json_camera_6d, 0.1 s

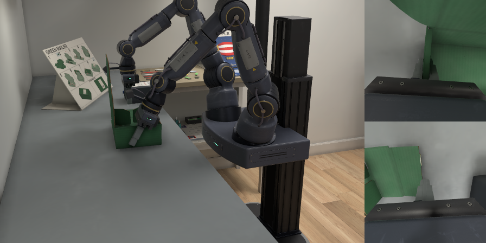R -226 -86 1729, 3 96 26, -22 -25 94, 0. L -168 66 1370, -47 86 18, -22 -31 92, 9. Base. Camera 530, -2 -95 -33
{"right": {"position": [-0.226, -0.086, 1.729], "rotation": [-0.976, 0.086, -0.202, -0.217, -0.252, 0.943], "gripper": 0.000}, "left": {"position": [-0.168, 0.066, 1.370], "rotation": [-0.853, -0.397, -0.338, -0.220, -0.315, 0.923], "gripper": 0.009}, "base": [0.000, 0.000, 0.000]}

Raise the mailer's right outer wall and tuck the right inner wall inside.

{"right": {"position": [-0.227, -0.057, 1.746], "rotation": [-0.975, 0.084, -0.204, -0.219, -0.273, 0.937], "gripper": 0.003}, "left": {"position": [-0.169, 0.074, 1.372], "rotation": [-0.844, -0.413, -0.342, -0.220, -0.314, 0.923], "gripper": 0.008}, "base": [0.000, 0.000, -0.001]}
